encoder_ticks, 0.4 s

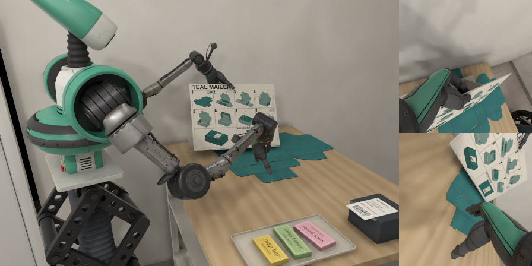R joints 33 23 -14 86 51 -79 -60, 568 -200 87, 22 -12 -97, 37 93 -4, 96, tips 15 -12 123, 21 106 124, 4 106 126, -13 106 121, -28 104 102. L joints 60 20 -23 73 28 -81 107, 715 195 288, 52 -65 -55, -39 -76 52, 0, tips 15 -39 124, 19 -51 125, 5 -51 123, -13 -48 120, -27 -50 110. Torso joints 318. Base. Camera -168 -1026 624, 46 81 -35, 86 -51 -5
2424,2313,1885,3021,2626,1150,1367,96,15,-12,123,21,106,124,4,106,126,-13,106,121,-28,104,102,2733,2274,1787,2876,2363,1131,3268,0,15,-39,124,19,-51,125,5,-51,123,-13,-48,120,-27,-50,110,318,0,0,2048

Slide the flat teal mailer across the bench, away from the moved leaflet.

2508,2221,1822,2902,2542,1252,1388,96,15,-13,124,21,105,125,4,107,126,-13,106,121,-28,105,102,2824,2231,1779,2684,2328,1205,3251,0,19,-68,110,20,-36,118,5,-46,120,-12,-44,118,-27,-50,110,318,0,0,2048
